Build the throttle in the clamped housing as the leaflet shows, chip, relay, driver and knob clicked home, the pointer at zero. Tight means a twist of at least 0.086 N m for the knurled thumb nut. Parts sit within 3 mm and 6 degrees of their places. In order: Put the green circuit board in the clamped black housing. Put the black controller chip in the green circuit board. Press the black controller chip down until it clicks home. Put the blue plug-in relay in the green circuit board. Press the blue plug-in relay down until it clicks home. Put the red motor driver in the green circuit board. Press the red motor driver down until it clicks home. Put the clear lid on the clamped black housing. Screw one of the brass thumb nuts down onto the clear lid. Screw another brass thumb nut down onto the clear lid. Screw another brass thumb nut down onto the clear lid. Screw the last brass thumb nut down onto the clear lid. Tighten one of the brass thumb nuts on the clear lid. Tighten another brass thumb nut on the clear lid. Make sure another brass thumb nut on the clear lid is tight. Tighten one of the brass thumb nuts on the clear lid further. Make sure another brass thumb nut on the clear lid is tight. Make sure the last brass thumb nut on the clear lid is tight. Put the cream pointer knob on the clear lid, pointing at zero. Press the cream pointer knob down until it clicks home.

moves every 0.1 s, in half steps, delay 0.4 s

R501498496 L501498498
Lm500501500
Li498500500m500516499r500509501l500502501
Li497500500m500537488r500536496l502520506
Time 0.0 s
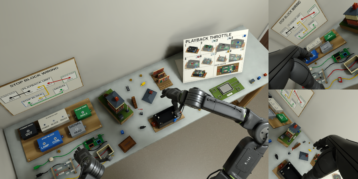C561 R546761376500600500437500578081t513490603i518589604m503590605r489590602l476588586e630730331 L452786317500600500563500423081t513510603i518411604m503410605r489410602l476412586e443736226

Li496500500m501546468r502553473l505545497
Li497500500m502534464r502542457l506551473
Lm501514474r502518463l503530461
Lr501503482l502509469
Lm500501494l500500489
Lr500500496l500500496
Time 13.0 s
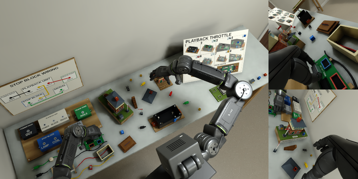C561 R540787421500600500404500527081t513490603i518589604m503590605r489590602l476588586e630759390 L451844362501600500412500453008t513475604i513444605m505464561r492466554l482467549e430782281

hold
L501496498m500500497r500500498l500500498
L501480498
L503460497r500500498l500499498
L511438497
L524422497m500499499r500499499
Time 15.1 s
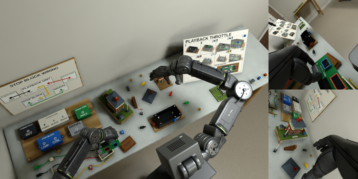C561 R540787421500600500404500527081t513490603i518589604m503590605r489590602l476588586e630759390 L477814348500600500412500453008t513474604i513445605m505463553r491465547l482465543e428766270

B499486500
B499476500
B499467499
B498459499
B497452500
B497446500
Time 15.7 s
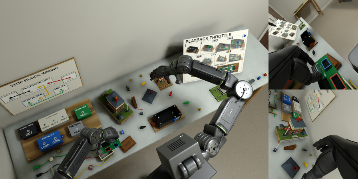C561 R540786422500600500404500527081t513490603i518589604m503590605r489590602l476588586e632759392 L477815348500600500412501453008t513474604i513445605m505463553r491465547l482465543e430766272

B498441499
B498438499
B497438499
B497438499
B497440499
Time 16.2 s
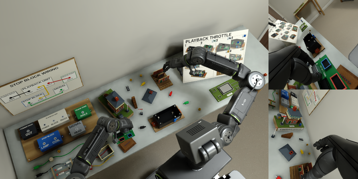C561 R561787437500600500404500527081t513490603i518589604m503590605r489590602l476588586e652759406 L498815363500600500412500453008t513474604i513445605m505463553r491465547l482465543e449766286

B497443500
B498448500
B498454499
B498462499
B499470500
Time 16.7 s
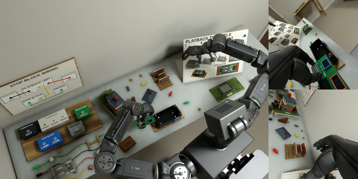C561 R589787458500600500404500528081t513490603i518589604m503590605r489590602l476588586e679759426 L526815384500600500412500453008t513474604i513445605m505463553r491465547l482465543e477766307

B499480500
B499489500
hold
hold
hold
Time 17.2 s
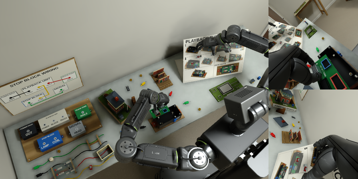C561 R609787472500600500404500528081t513490603i518589604m503590605r489590602l476588586e698759440 L545814398500600500412500453008t513474604i513445605m505463553r491465547l482465543e496766321

hold
hold
hold
hold
hold
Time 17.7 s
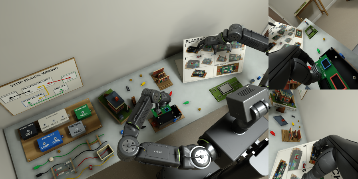C561 R610787473500600500404500528081t513490603i518589604m503590605r489590602l476588586e701759441 L547815399500600500412500453008t513474604i513445605m505463553r491465547l482465543e498766322

L500518500
L501538503
L503550503
L503548503
L502534501
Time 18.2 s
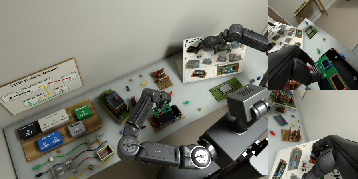C561 R610787473500600500404500528081t513490603i518589604m503590605r489590602l476588586e701759441 L547815399500600500412500453008t513474604i513445605m505463553r491465547l482465543e498766322

hold
hold
hold
hold
L516502497500498500500
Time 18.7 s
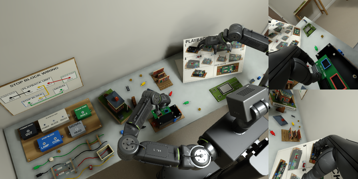C561 R610787473500600500404500528081t513490603i518589604m503590605r489590602l476588586e701759442 L548823401500600500412500453008t513474604i513445605m505463553r491465547l482465543e498770324

L532506494
L547514490498496499500
L554522490499496497500e505498525
L545538492499496497500
L532550494
L516552495500498500500
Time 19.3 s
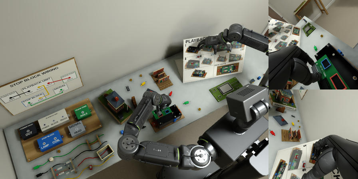C561 R610787473500600500404500528081t513490603i518589604m503590605r489590602l476588586e701759441 L549824400500600500412500453008t513474604i513445605m505463553r491465547l482465543e498770325

L508546496
L503530497
L501514496
hold
hold
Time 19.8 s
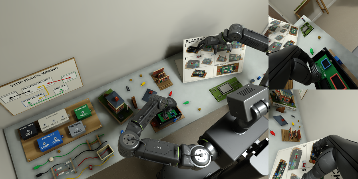C561 R611787473500600500404500528081t513490603i518589604m503590605r489590602l476588586e701759441 L558831399501600499413500451008t513474604i513445605m505463553r491465547l482465543e498772329

hold
L499504497498500499500
L499508497496500501500
L498512499
L498510499
L501510498
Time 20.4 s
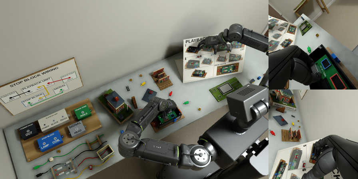C561 R611787473500600500404500528081t513490603i518589604m503590605r489590602l476588586e701759441 L558836399501600499413500450008t513474604i513445605m505463553r491465547l482465543e498774329

L501510496
Lt502486496r500499500
L501504498
hold
hold
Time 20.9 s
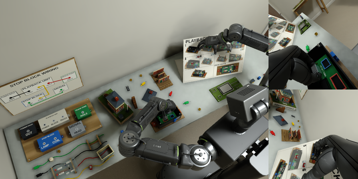C561 R610787473500600500404500528081t513490603i518589604m503590605r489590602l476588586e701759441 L558839399501600497413499450008t513474604i513445605m505463553r491465547l482465543e499775330

Lt502491498i501508498
Lt500498500i500502500
Lt500501500i500499500
Lt500501500i500499500
Lt500502500i500498500
Lt500502500i500498500
Lt500503500i500496500
Lt500505500i500497500m500501503r500500501l500501502
Li500499500m500501506r500500503l500501504
Lm500501506r500501503
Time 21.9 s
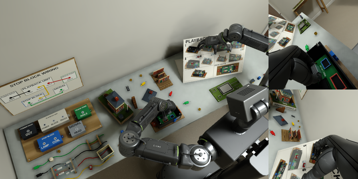C561 R610787473500600500404500528081t513490603i518589604m503590605r489590602l476588586e701759441 L558840399501600497413499450012t513477605i513443605m505463553r491464547l482465543e499775331

Lm500500505r500503504
Li499500500m500500504r500502504l501501503
L499492497
L499472497l501501502
Re497500501 L493452502500496500500r500500502l500500501e498474493
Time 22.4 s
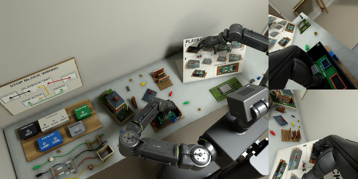C561 R611787473500600500404500528081t513490603i518589604m503590605r489590602l476588586e701759441 L558840399501600497413499450017t513482605i513440605m505464559r491465550l482466546e499775331

L477438513500484500500l500500501e497466484
L455438527500468500500e499464485
L439454537502448501500e497468476
L431470543502434501500t500503500i500496500e499468479
L431486543502426501500t500509500i500491500
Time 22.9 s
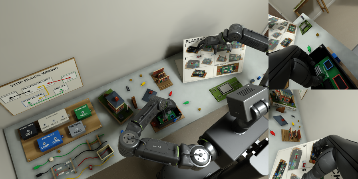C561 R610787473500600500404500528081t513490603i518589604m503590605r489590602l476588586e701759441 L557835400501600497414499449018t513482605i512440605m505464562r491467555l482468549e499774330

L434492541502424501500i500491500
L436496540502422501500
L437498538503422503500
L438498541503422503500
L436500540503422503500
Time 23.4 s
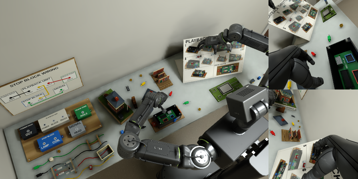C561 R610787473500600500404500528081t513490603i518589604m503590605r489590602l476588586e701760442 L546827407501600497437499422023t513485605i512436605m505464562r491467555l482468550e498767326

L433500543501422503500
L426500547501424503500
L412500557501434503500e510500547
L398502568501446503500
L387508575
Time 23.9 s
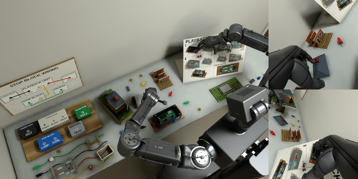C561 R610787473500600500404500528081t513490603i518589604m503590605r489590602l476588586e701760441 L531827417502600499494499400031t513491605i512430605m505464562r491467555l482468550e499764327

L385514574501484503500
L393516568
L408518556
L427516543
L448512531e515514539
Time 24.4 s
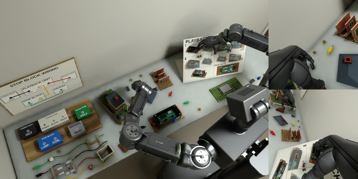C561 R611787473500600500404500528081t513490603i518589604m503590605r489590602l476588586e701759441 L513828429501600499533499405031t513491605i512430605m505464562r491467555l482468550e501765336

L471508518e511506525
Le506506515
hold
hold
hold
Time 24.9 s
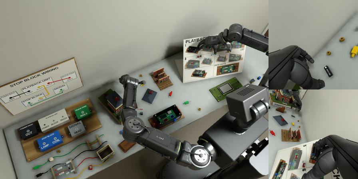C561 R610787473500600500404500528081t513490603i518589604m503590605r489590602l476588586e701760441 L494831441501600500535499406031t513491605i512430605m505464562r491467555l482468550e504770345

L505522504
L509546511
L512568514
L511578512
L506572506e514536521
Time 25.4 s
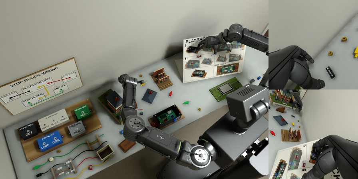C561 R611787473500600500404500528081t513490603i518589604m503590605r489590602l476588586e701759441 L493832442500600500535500406031t513491605i512430605m505464562r491467555l482468550e504770347

L506558502
L503534499
L501518496
hold
hold
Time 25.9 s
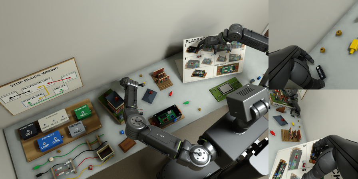C561 R610787473500600500404500528081t513490603i518589604m503590605r489590602l476588586e701759441 L495846445500600500535500406031t513491605i512430605m505464562r491467555l482468550e506777351

Lt500496500i500503500
Lt500494500i500505500
hold
Li500505500
Lt500495500i500505500
Li500505500
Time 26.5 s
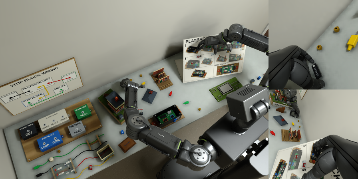C561 R611787473500600500404500528081t513490603i518589604m503590605r489590602l476588586e701760441 L495849445500600500535500406030t513490605i512431605m505464562r491467555l482468550e507779352

Lt500495500i500505500
Lt500495499i500505500
Lt500494499i500506500
Lt500496499i501504499
Lt500492499i501509498m500500498r500499498l500499499
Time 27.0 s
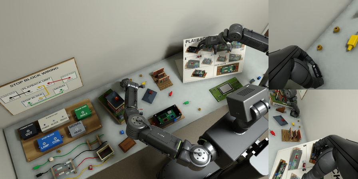C561 R611787473500600500404500528081t513490603i518589604m503590605r489590602l476588586e701759441 L495849445500600500535500406023t513486605i512437605m505464562r491467555l482468550e507779352

Lt501487498i502513497m500500497r500500497l501500498
Ll501500498
Lt501487497i502513497m500500497r500500498l501500498
Lr500500498l501500498
Lm500500497r500500498l500500498
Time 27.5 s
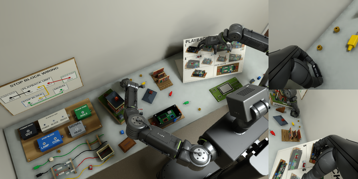C561 R611787473500600500404500528081t513490603i518589604m503590605r489590602l476588586e701759441 L495849445500600500535500406020t513484605i512439605m505464562r491466555l482467549e507779352

hold
Lm500500497r500500498l500500498
hold
L503488497
L504470495m500499498r500499498l500499499
L516448490500492500500
L533432481500478500500
L556426470498460499500
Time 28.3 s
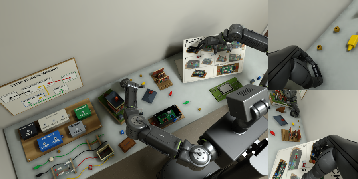C561 R611787473500600500404500528081t513490603i518589604m503590605r489590602l476588586e701759441 L495849445500600500535500406019t513483604i513440605m505464555r492467550l482467545e507779352

L576426462498444499500e501438498
L586430457496434499500
L588436455496428499500
L586442457497426497500e529436535
L583444458497424497500e547412549
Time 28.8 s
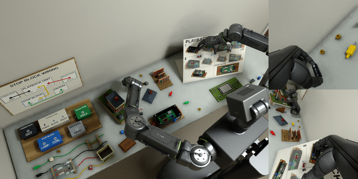C561 R610787473500600500404500528081t513490603i518589604m503590605r489590602l476588586e701760441 L499841444500600500541500409019t513483604i513440605m505463553r492466548l482466544e505773349

L584444456497424497500e562396554
L585444454497424497500e575392554
L585444452497426497500e587392550
L585444454497430497500e594396541
L579448457497438497500e591410532
